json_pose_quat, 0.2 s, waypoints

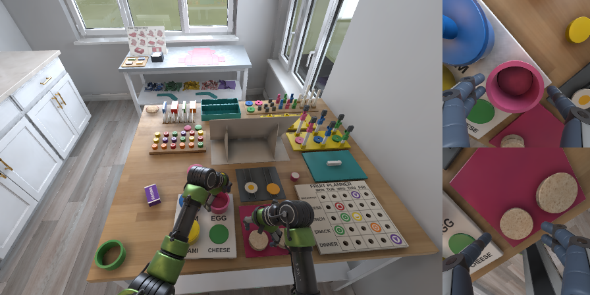R 412 -161 936, 0 0 -100, -53 -85 0, 83, tips 0 -51 146, 12 49 147, -12 49 147. L 573 -13 924, 4 1 -100, 64 -77 2, 103, tips 0 61 146, 12 -60 147, -12 -59 147. Base. Camera 114 -4 1691, 70 -3 -71, -5 -100 0
{"right": {"position": [0.412, -0.161, 0.936], "rotation": [0.002, -0.961, 0.277, 0.001], "gripper": 0.083, "thumb": [0.000, -0.051, 0.146], "index": [0.012, 0.049, 0.147], "middle": [-0.012, 0.049, 0.147]}, "left": {"position": [0.573, -0.013, 0.924], "rotation": [0.002, 0.940, 0.341, 0.021], "gripper": 0.103, "thumb": [0.000, 0.061, 0.146], "index": [0.012, -0.060, 0.147], "middle": [-0.012, -0.059, 0.147]}, "base": [0.000, 0.000, 0.000]}

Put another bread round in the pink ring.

{"right": {"position": [0.413, -0.162, 0.909], "rotation": [0.002, -0.962, 0.271, -0.002], "middle": [-0.012, 0.050, 0.147]}, "left": {"position": [0.598, 0.002, 0.944], "gripper": 0.098, "thumb": [0.000, 0.057, 0.146], "index": [0.012, -0.057, 0.147], "middle": [-0.012, -0.055, 0.147]}, "base": [0.000, -0.001, 0.000]}
